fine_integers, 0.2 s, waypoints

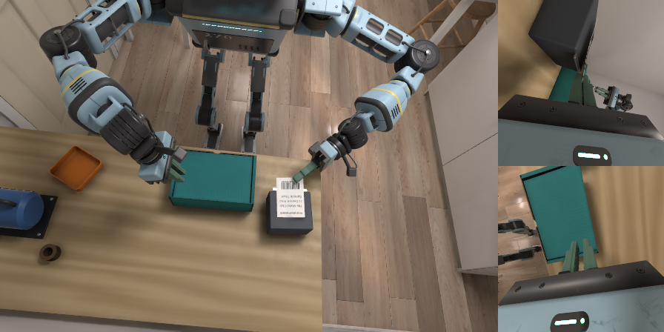R 623 -84 163, 3 39 -92, 100 0 4, 10. L 567 233 91, 66 -71 -25, 17 -18 97, 0. Base. Camera 894 61 888, -40 4 -92, -8 99 8
62251,-8422,16287,-20061,-20250,-4433,962,56693,23330,9126,17277,6802,5219,34,0,0,0

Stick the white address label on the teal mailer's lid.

62187,-8430,16351,-20062,-20255,-4446,981,55617,23298,11426,17277,6802,5220,0,-7,0,2
